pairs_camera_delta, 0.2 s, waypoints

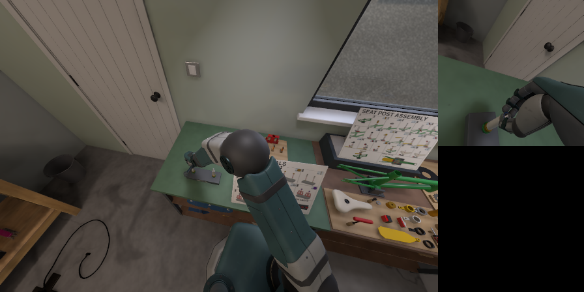R -158 110 844, -2 59 81, -59 -65 47, 10, tips 15 34 125, 23 59 125, 6 60 125. Base. Head 25 52. Camera 858, 0 -62 -79

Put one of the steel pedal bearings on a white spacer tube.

position x=+0 y=+2 z=+3 rotation rx=+0.1 ry=+0.1 rz=+0.0 grip=-10 thumb thumb_x=+1 thumb_y=+13 thumb_z=-4 index index_x=-1 index_y=-4 index_z=-2 middle middle_x=+0 middle_y=-7 middle_z=-3 | base forward=+0 left=+0 turn_left=+0.0
